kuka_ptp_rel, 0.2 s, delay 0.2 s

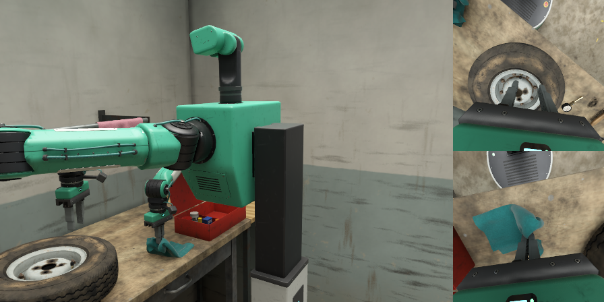R joints 77 14 -114 112 -113 71 -76, 383 15 74, 0 0 -100, -1 100 0, 3. L joints 110 76 -121 132 -94 78 -99, 409 348 255, 1 0 -100, -43 90 -1, 44. Torso joints 829. Base. Camera -548 971 656, 53 -83 -17, -84 -54 -2

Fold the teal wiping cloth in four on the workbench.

R: PTP_REL {A1 -1.60, A2 -1.66, A3 -0.55, A4 -2.63, A5 -0.89, A6 -0.73, A7 -0.19}
R: GRIP(3.0)
